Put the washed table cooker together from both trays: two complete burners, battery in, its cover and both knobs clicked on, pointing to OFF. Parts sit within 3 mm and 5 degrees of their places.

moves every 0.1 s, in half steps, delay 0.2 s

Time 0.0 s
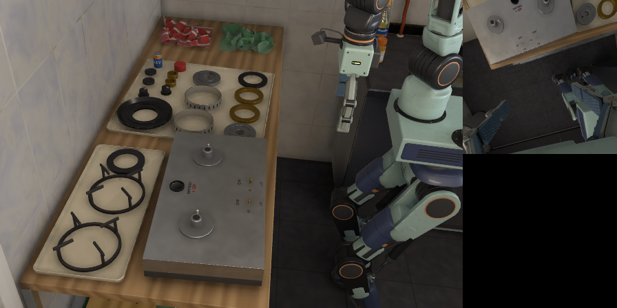C539 R571656489500600500513500599138e634570549

hold
B504498500
B515493500
B530488500
B542483500
B549479500
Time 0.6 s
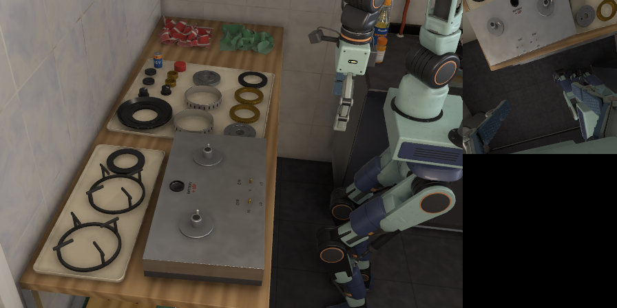C539 R566656492500600500513500599138e629570552

B550478500
B547480500
B540483500
B526489500
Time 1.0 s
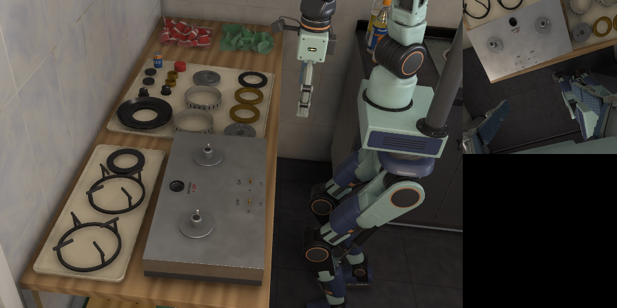C539 R546656504500600500513500599138e609570564

B512495500
hold
hold
hold
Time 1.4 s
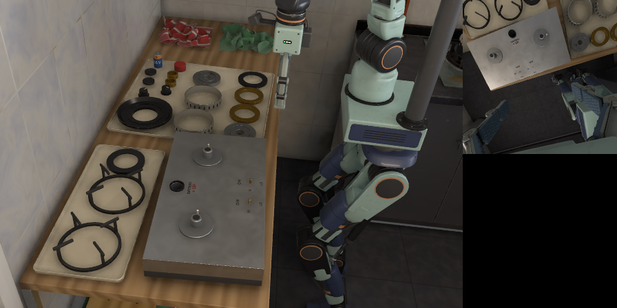C539 R539656508500600500514500599138e602570568

hold
hold
R493492507
R483486516
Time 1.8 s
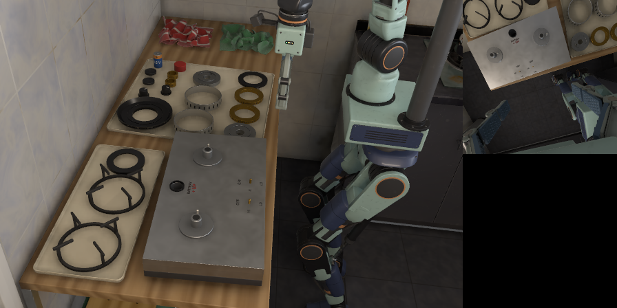C539 R539656508500600500513500599138e602570568

R469494530500496500500
R455510543500492500490
R442526556498488500500
R430538569498484500480
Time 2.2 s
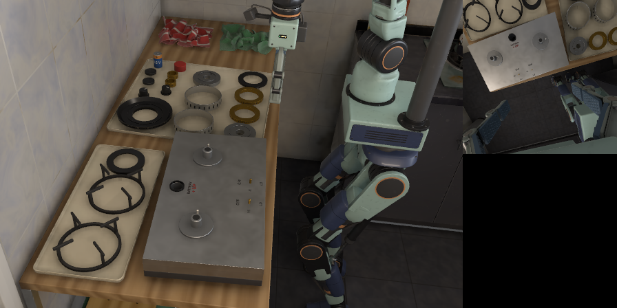C539 R533655514500600500511500599138e601570569

R423546574498480500500
R421550574498476500488
R421554576496472501500
R423554576496472501485
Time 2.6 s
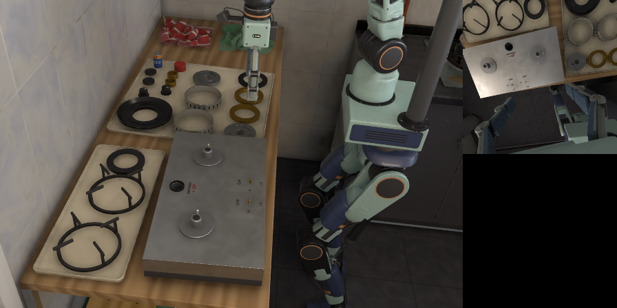C539 R517665530501600498496502600112e592572570

R425556574498470500500
R424558572498468502485
R424560572496468501500
R426560571496468501485
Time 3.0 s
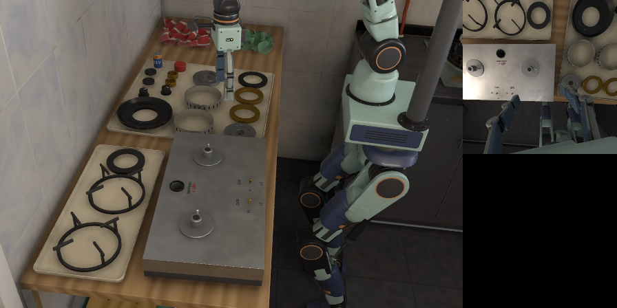C539 R500678547502600496473505596092e578577573

R425564574496468501500
R426562569498468500486
R428562569498468500500
R428564569498468500492
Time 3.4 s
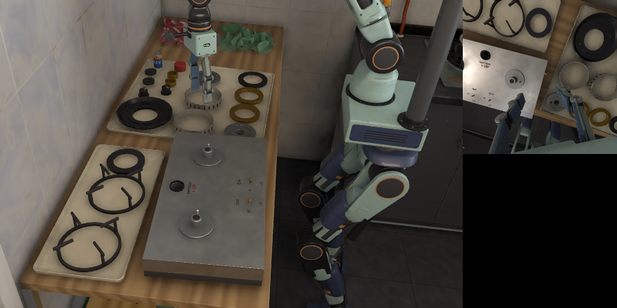C539 R484692563505600493450508586071e561587579

R428566569498472500500
R428570569498474500500
R429570567498476500500
R433570564498478500500
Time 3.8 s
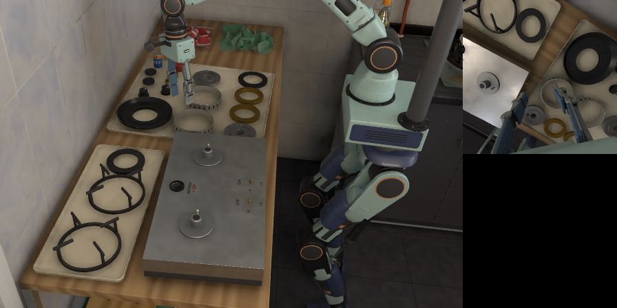C539 R468706578508599492433511573063e545604587

R440568557500482500500
R446564547500486502500
R458554537500492502500
R470544526500496502500
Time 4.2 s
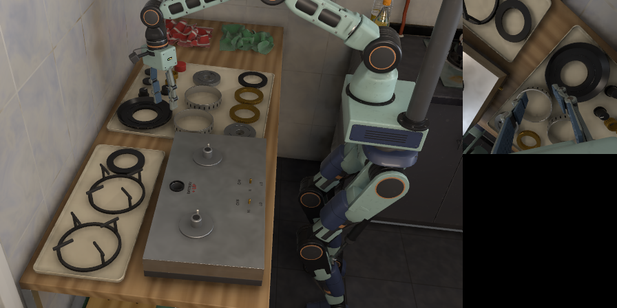C539 R455721591510599492423513563063e533627593

R480534514
R489524506
R496512503
hold
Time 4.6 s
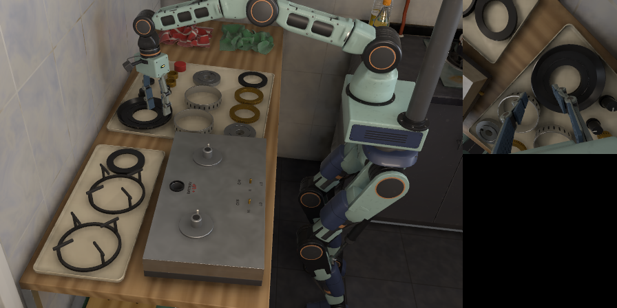C539 R451729595510599492422513561063e529640593

hold
hold
R499514496
R500526492
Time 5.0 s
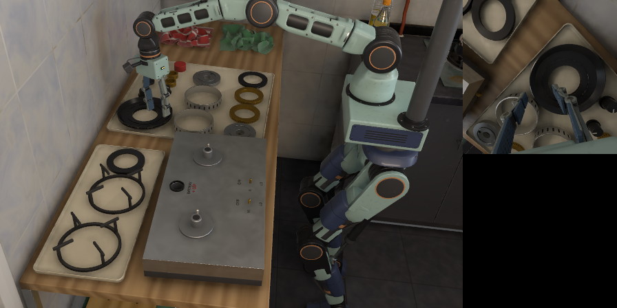C539 R451730595509599492422512561063e529640593

R501534494
R500532498500498500500
R498526500
R500518500500500500481
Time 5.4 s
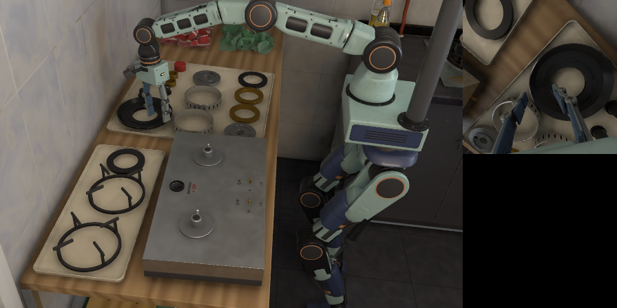C539 R451736594510599493422512561063e529643593

R500508500
hold
hold
hold
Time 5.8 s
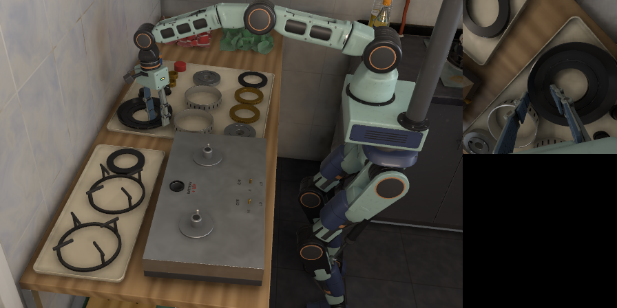C539 R451739594510599493422512561052e528645593

hold
R500498500500500500490
R500480500
R500458500
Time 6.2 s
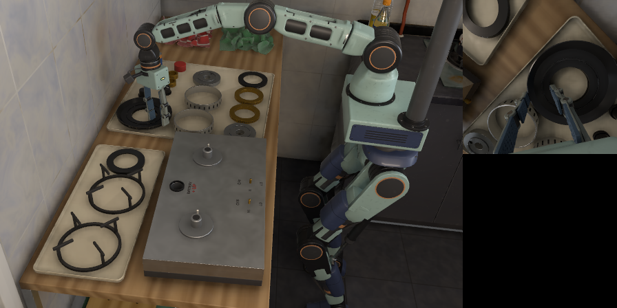C539 R451739594510599493422512561051e528644593

R500446498
R503446495
R508450478
R516452458
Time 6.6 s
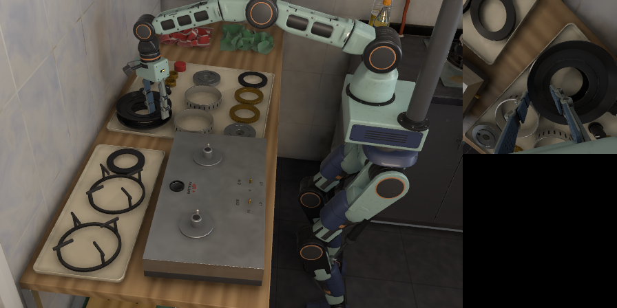C539 R451729594509599493422512561051e530638593

R525452432500498500500
R534452412
R541452396500498498500
R544454390500498498500
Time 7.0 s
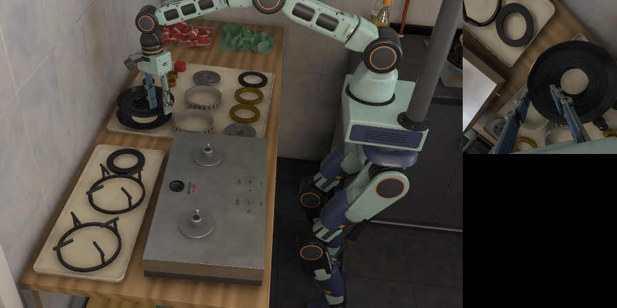C539 R456718580509599492421512561051e534623588

R543460388500496498500
R544464390
R545466383498498498500
R545468383498498498500
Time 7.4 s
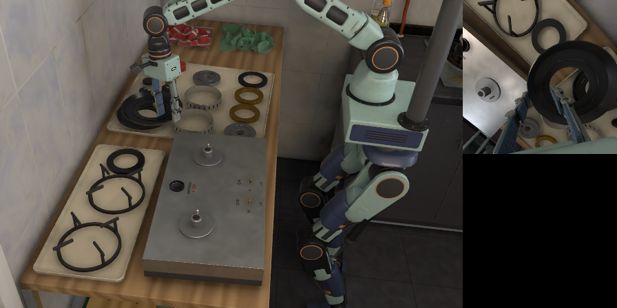C539 R465709556510599493420513559051e540610577

R545470383500496498500
R545474383500496498500
R545478383498496498500
R545478383
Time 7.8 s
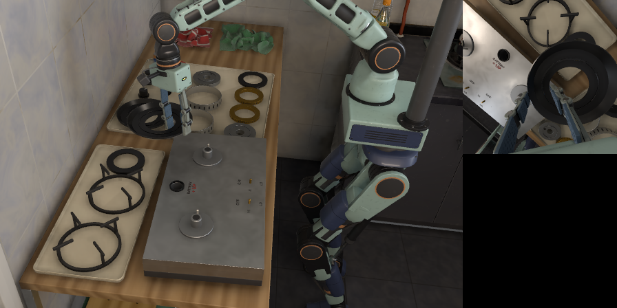C539 R475703530512599492419514557051e545605566

R545482383498498500500
R545486383500496500500
R544490381500496498500
R544494381498496498500
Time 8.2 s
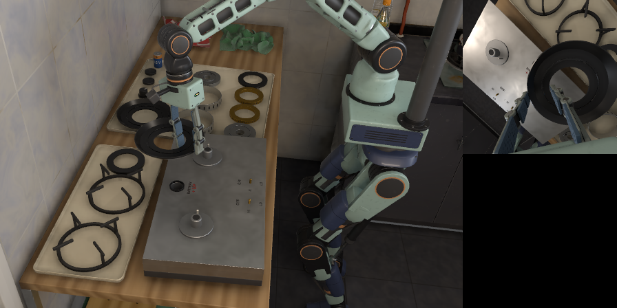C539 R485699504512599492418515555051e548604555

R545500383
R545506383498498500500
R545516383
R542528390498498500500
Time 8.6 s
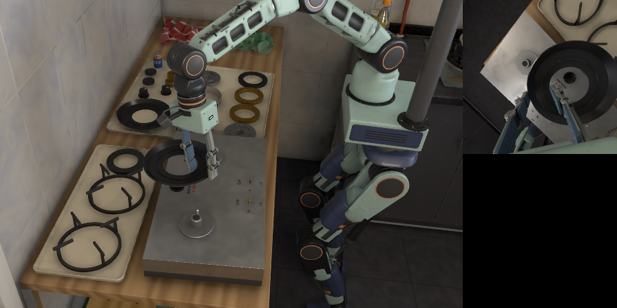C539 R495699478514599492417516553051e550610541

R535540408
R527548428498498500500
R516550454
R509548474
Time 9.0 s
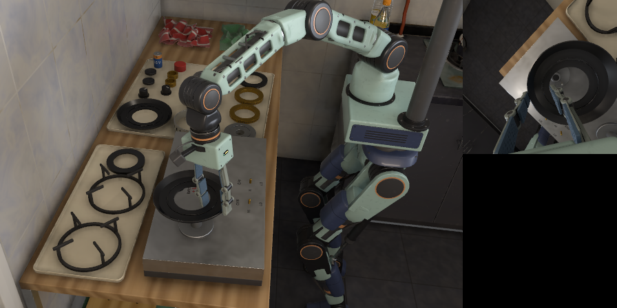C539 R503707457514599492416516552051e551621528

R502536487
R499522496
R500510500500500500500
hold
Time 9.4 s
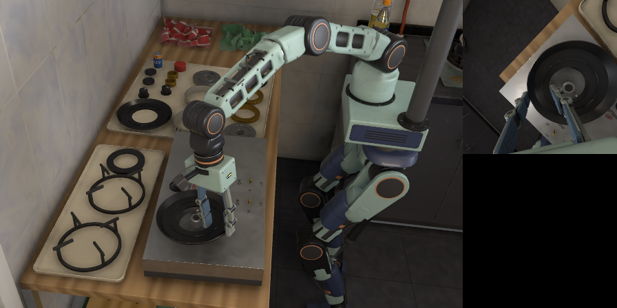C539 R504716453514599491416517552051e551626525

hold
hold
R503500504
R503502506
R503506504
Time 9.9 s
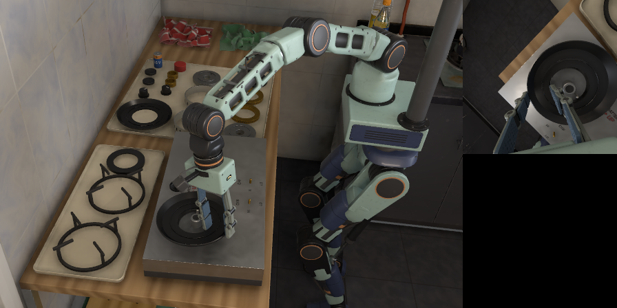C539 R504716454514599491416517552051e551626525

R500510500
R500510500
R500510500
R500510500
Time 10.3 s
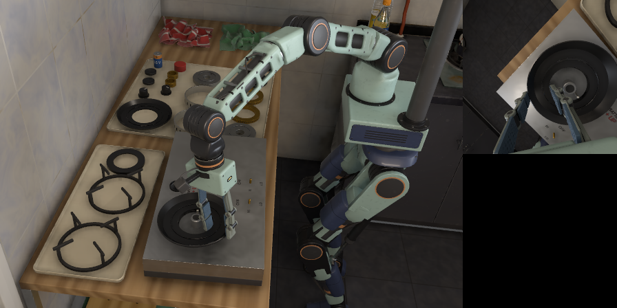C539 R504718454514599491416517552051e550626525

R500510500
hold
hold
R500500500
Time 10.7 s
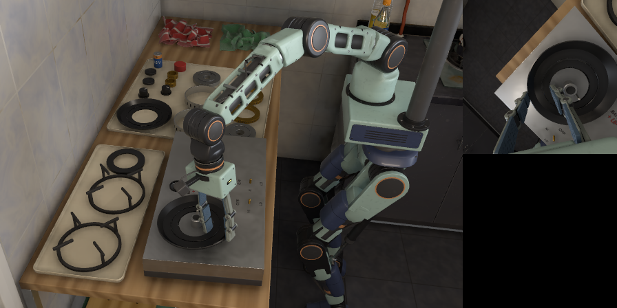C539 R504720454514599491416517552051e550627525

hold
hold
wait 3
R502500500500500500510
R502500500502500500507
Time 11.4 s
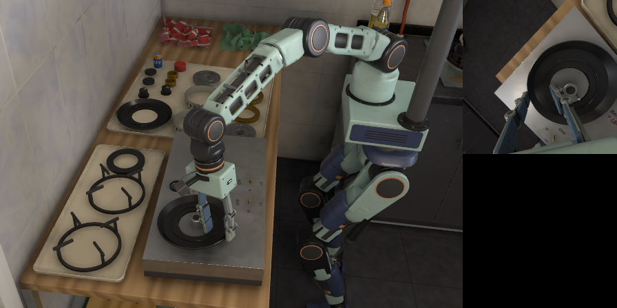C539 R504720454514599491416517552051e550627525

hold
R500500500500500500500
hold
hold
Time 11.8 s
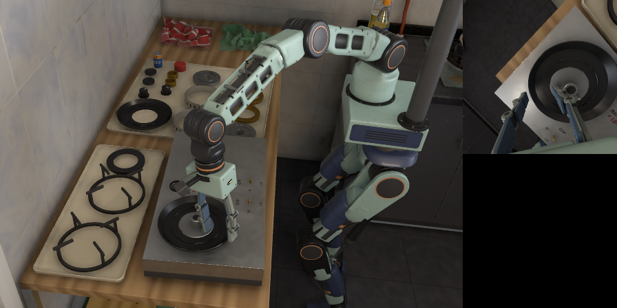C539 R505720454514599492416516552058e550627524

hold
R500480500
R499458504
R495442517
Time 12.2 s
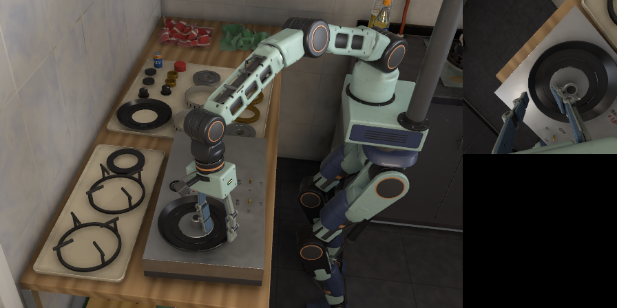C539 R505719454514599492416517552058e551626525

R486438535
R475442562500502500500
R467454584500504500500
R460468599500504500500
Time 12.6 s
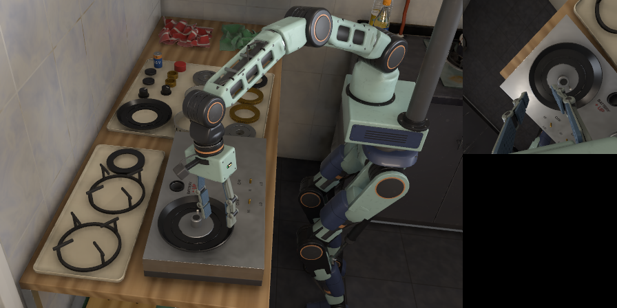C539 R503707460514599491416516552058e551617531

R456480610502504500500
R455490615502504500500
R453498615502506500500
R453506615502506502500
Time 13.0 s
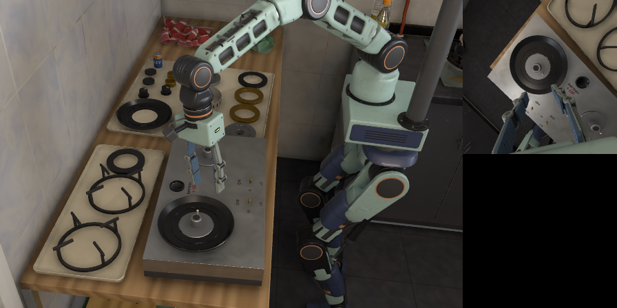C539 R494700482513599491418516555058e549607545

R455510615502506502503
R455512615502506502500
R455516615502506500500
R455522613502506500500
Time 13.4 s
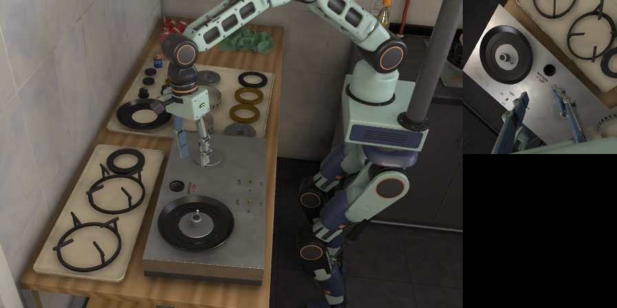C539 R484701507512599491420515559061e547604558

R454524611500506502500
R453524613500506502500
R456526608502506502500
R456530610502506502500
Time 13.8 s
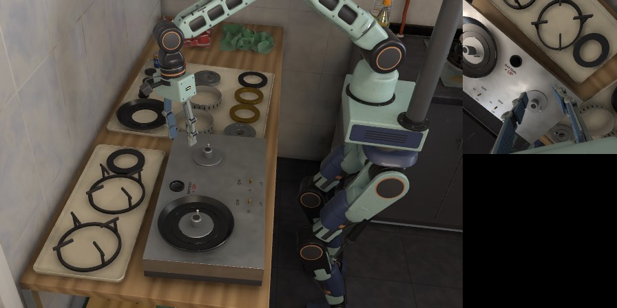C539 R474706532511599491423514562061e543606569

R456532610502506502503
R456534608500506502500
R455538606500506502500
R455540606
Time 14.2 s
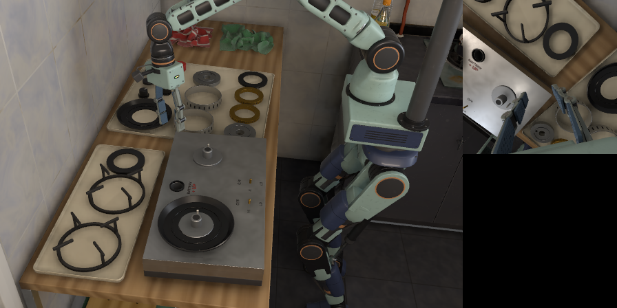C539 R464713556510599491426513566064e538614579

R459542602502504502500
R461544593
R467542580
R473540562500502502500
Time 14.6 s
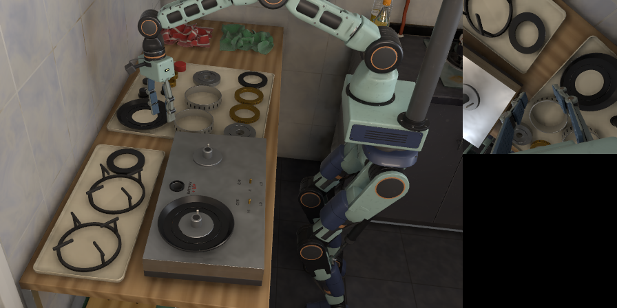C539 R455722579510599491428513568064e532628588

R481538549
R487530529
R492524514
R497512505
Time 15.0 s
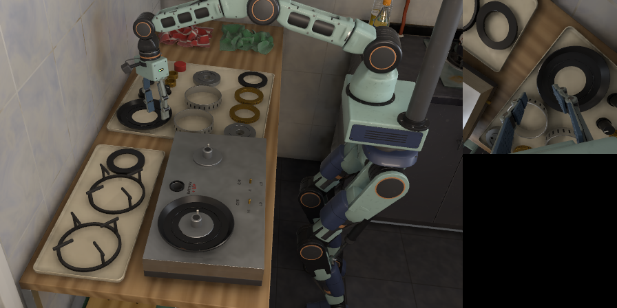C539 R450730592509599491429513569064e529640592

hold
hold
hold
R498514498
